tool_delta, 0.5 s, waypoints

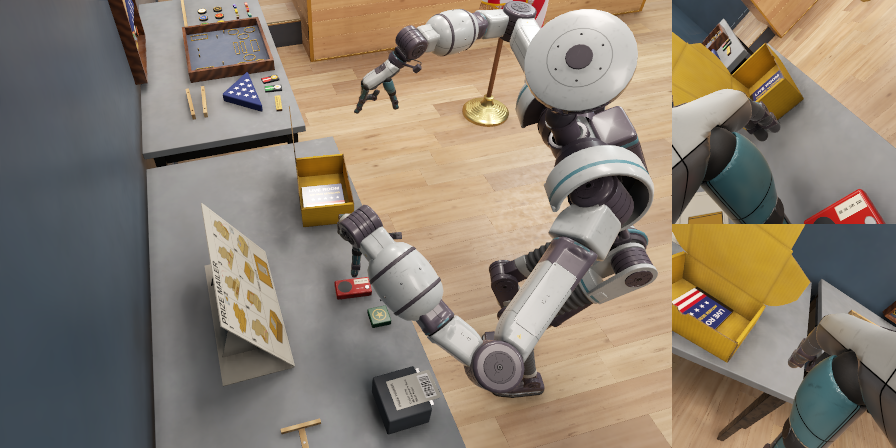R 118 1097 1607, 0 100 -1, -99 0 -14, 83, tips 21 -14 152, 22 124 154, 8 54 93. L 17 1174 1009, -14 99 -2, 14 0 -99, 119, tips 22 21 147, 30 -138 149, 6 -138 150. Base. Camera 1303, -1 72 69, 100 2 0

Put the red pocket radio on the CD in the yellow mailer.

R500500500500500500501i500505498m500500501 L509548530499501500500t500501500i500499499m500500500 B500500500
